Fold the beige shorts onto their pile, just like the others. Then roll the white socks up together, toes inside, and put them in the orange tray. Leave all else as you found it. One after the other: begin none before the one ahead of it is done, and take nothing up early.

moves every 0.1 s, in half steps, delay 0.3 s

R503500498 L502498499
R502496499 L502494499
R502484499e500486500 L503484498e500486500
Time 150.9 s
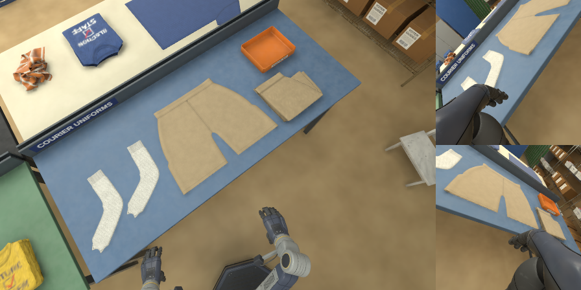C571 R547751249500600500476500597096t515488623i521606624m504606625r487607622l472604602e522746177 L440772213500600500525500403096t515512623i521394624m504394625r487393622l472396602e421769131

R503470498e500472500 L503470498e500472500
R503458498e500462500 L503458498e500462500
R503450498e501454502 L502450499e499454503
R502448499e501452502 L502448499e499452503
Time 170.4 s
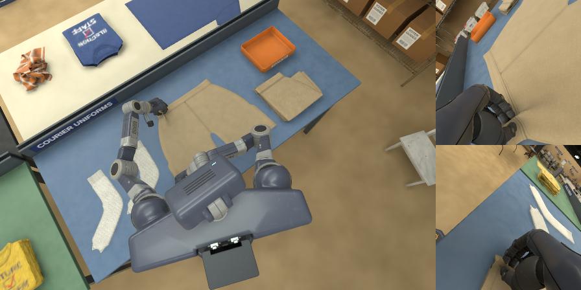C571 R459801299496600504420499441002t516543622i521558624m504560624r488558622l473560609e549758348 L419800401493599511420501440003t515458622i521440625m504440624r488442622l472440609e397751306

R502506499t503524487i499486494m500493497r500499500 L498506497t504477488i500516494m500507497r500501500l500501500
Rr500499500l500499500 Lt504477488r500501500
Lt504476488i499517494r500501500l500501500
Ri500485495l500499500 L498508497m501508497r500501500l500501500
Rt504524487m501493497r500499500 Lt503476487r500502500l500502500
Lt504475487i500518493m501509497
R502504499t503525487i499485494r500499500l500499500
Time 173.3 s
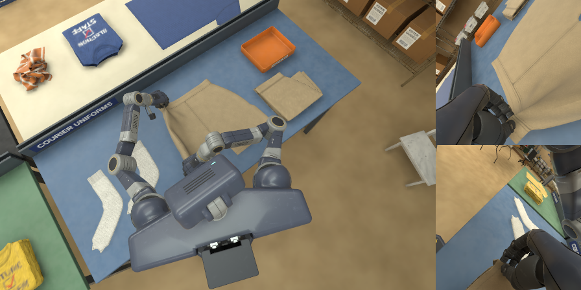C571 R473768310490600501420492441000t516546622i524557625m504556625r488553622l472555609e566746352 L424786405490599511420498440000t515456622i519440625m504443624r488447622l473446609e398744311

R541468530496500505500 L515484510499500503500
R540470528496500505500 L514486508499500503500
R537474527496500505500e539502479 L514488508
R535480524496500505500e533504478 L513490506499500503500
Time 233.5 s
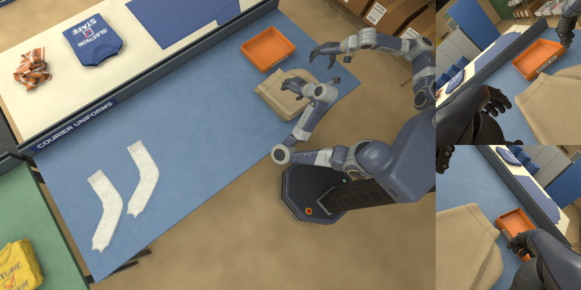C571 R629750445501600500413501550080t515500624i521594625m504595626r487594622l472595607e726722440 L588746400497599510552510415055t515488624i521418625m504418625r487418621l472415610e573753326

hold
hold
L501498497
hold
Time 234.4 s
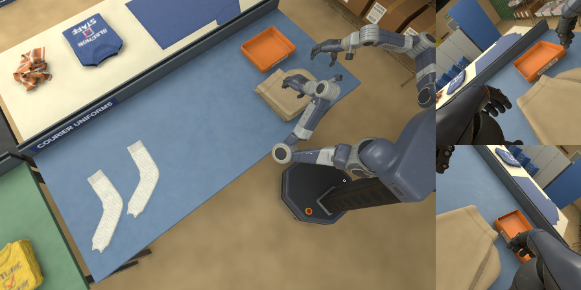C571 R629747445501600500413501550080t515500624i521594625m504595626r487594622l472595607e726717440 L588742400497599510552510415055t515488624i521418625m504418625r487418621l472415610e573749326

B508523505
B509528505
B510532506
B512536507
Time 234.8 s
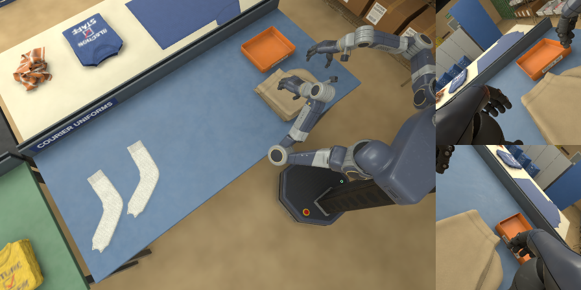C571 R620747442501600500413501549080t515500624i521594625m504595626r487594622l472595607e716717437 L580742397497599510553510416055t515488624i521418625m504418625r487418621l472415610e564749322

B513540508
B515543509
B516546510
B517550510
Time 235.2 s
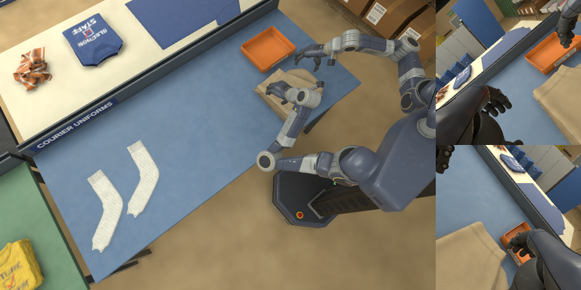C571 R606747437501600500412501547080t515500624i521594625m504595626r487594622l472595607e703717434 L567742391497599510554510417055t515488624i521418625m504418625r487418621l472415610e553749316

B517554510
B518556511
B519559512
B520561513
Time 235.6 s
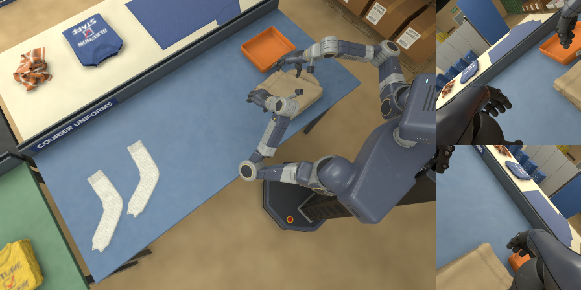C571 R582747428501600500411501545080t515500624i521594625m504595626r487594622l472595607e679717428 L544743381496599510556510418055t515488624i521418625m504418625r487418621l472415610e533749306

B521563513
B522565513
B522567513
B522569514
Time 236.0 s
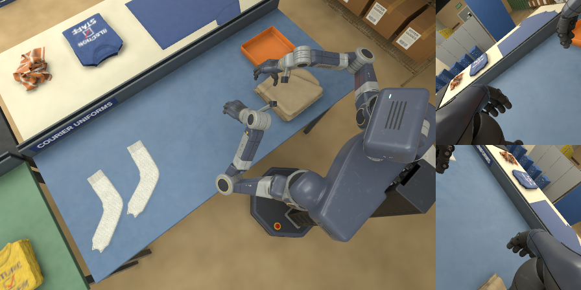C571 R548747413501600500409501541080t515500624i521594625m504595626r487594622l472595607e642717416 L513742365496599510560510421055t515488624i521418625m504418625r487418621l472415610e501749287

B523570514
B523570514
B523570514
B523571514
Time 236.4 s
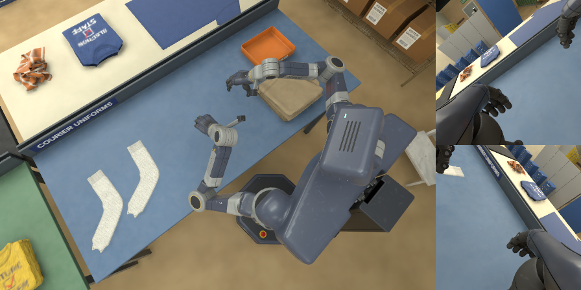C571 R519747400501600500407501538080t515500624i521594625m504595626r487594622l472595607e617717407 L485743350496599510563510423055t515488624i521418625m504418625r487418621l472415610e480749274

B523571514
B523570514
B523569514
B523568514
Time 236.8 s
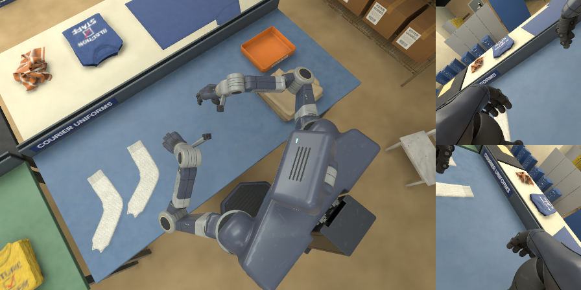C571 R481747379501600500406501533080t515500624i521594625m504595626r487594622l472595607e574717389 L450743328495599510566510426055t515488624i521418625m504418625r487418621l472415610e444749249

B522567514
B522566513
B521564513
B520562512
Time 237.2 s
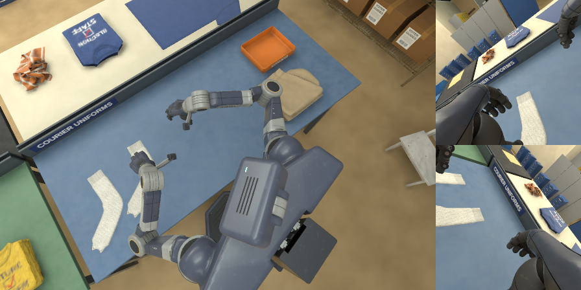C571 R448747360501600500404501529080t515500624i521594625m504595626r487594622l472595607e541717374 L419743307495599510569510429055t515488624i521418625m504418625r487418621l472415610e417749229

B519559512
B519556511
B518554511
B517551510
